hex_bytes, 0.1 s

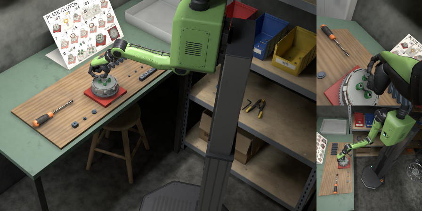R -230 1350 1606, 0 100 0, -92 0 38, 0, tips 12 37 106, 23 55 108, 7 45 70, -10 42 62. Base. Camera 2317, 3 69 73, 100 -4 0

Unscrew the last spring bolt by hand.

800800800800800800FFF7E27D380F82182B812800800800800800800800800800
